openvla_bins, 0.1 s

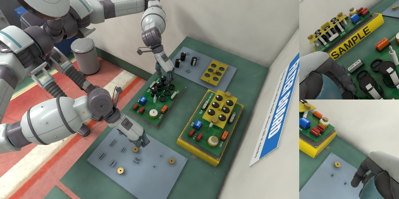R -69 175 842, -1 59 81, 84 45 -31, 34, tips 23 21 139, 23 96 140, 9 54 92. L 84 -124 1139, -1 58 81, -77 -53 37, 28, tips 21 -33 153, 34 -82 154, 9 -82 154. Base. Camera 1721, 2 -58 -81

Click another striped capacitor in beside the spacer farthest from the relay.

128 128 128 128 128 128 73 128 128 128 128 128 128 128 128 128 129 122 120 128 130 131 61 128 129 127 128 127 128 128 127 128 128 128 128
